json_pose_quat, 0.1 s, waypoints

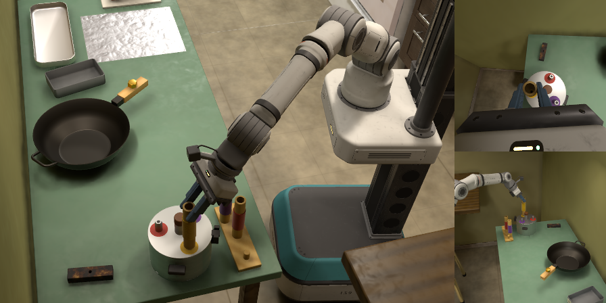R 599 590 241, 53 21 -82, 38 -93 0, 25. Camera 599 1373 1250, -6 -69 -72, -100 4 5
{"arm": {"position": [0.599, 0.590, 0.241], "rotation": [0.055, -0.937, -0.185, -0.291], "gripper": 0.025}}

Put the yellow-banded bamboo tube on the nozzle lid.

{"arm": {"position": [0.599, 0.590, 0.230], "rotation": [0.055, -0.937, -0.178, -0.295], "gripper": 0.000}}
